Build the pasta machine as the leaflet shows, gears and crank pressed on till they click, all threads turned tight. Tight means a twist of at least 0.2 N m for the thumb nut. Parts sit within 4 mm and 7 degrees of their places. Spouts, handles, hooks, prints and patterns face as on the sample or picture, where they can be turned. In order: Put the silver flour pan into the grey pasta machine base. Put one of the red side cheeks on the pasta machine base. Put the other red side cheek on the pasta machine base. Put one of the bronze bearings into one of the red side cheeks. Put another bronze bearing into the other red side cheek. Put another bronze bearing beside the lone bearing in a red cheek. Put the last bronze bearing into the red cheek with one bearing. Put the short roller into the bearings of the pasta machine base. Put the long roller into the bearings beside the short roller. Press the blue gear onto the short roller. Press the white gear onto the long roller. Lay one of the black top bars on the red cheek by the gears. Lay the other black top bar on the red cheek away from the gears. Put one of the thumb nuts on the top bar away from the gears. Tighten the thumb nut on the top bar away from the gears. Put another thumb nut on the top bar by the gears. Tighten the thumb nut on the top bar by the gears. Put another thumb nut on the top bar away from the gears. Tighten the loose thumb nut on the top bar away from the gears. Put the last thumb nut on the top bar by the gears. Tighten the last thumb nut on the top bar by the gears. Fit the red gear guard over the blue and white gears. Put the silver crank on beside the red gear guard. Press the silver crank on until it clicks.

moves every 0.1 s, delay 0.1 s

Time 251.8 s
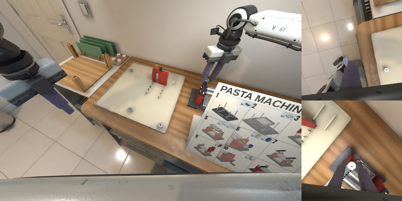C552 R575600356500600500597500526035e609529289 L427588302501600500549500587000e370536256

R500500500500445500500
R499500501500445500500
R500500500500446500500
R500500500500446500500
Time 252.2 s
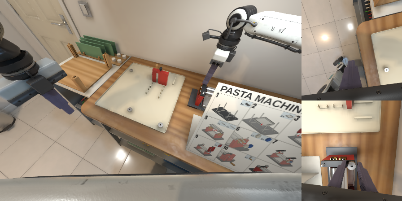C552 R575600356500600500555500584035e610531290 L427588302501600500549500587000e370536256

R501500500500446500500e501498498
R500500500500446500500
R500499500500445500500
R500500500500445500500
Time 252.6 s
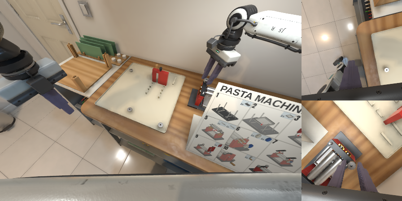C552 R575600356500600500466500594035e610531290 L427588302501600500549500587000e370536256

R500501500500446500500
R500500500501446500500
R500500500501446500500
R500500500500446500500
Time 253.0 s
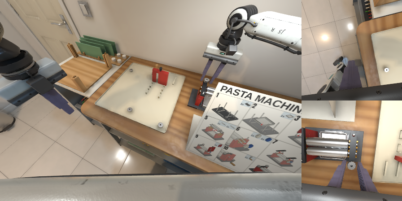C552 R575600356500600500408500539035e610532289 L427588302501600500549500587000e370536256

R500500500500445499500e498498502
R500500500500458499500
R499500500500480500500
hold
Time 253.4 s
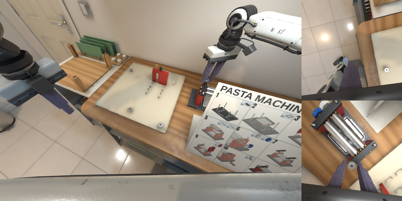C552 R575600356500600500404500472035e610532290 L427588302501600500549500587000e370536256

R500500500
hold
R500500500500500500465
hold
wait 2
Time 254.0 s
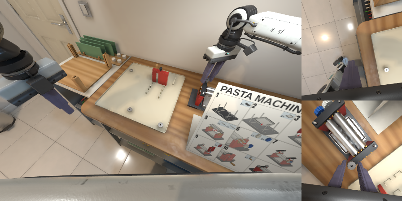C552 R575600356500600500404500471035e610532290 L427588302501600500549500587000e370536256

hold
hold
R500500500500513500500
R500500500500534500500
R500500500500549500500
